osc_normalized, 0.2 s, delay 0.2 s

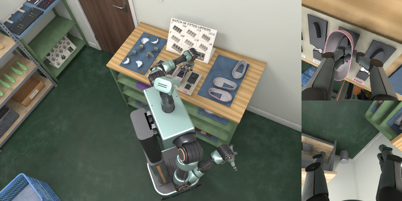R 362 -253 166, 37 0 -93, 26 96 10, 126, tips 0 -75 146, 12 74 147, -12 74 147. L 387 568 70, -19 14 -97, 80 -55 -23, 0, tips 0 7 145, 12 -5 146, -12 -7 146. Base. Camera -78 -556 1726, 5 50 -86, 94 -32 -14

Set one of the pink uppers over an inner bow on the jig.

[0.000, 0.000, 0.000, 0.000, 0.000, 0.000, -1.00, 0.000, 0.000, 0.000, 0.000, 0.000, 0.000, 0.000, 0.000, 0.000, -0.002, -0.001, -0.014, 0.000, 0.000, 0.000, 1.00, 0.000, 0.000, 0.000, 0.000, 0.000, 0.000, 0.000, 0.000, 0.000, 0.000, 0.000, 0.000]
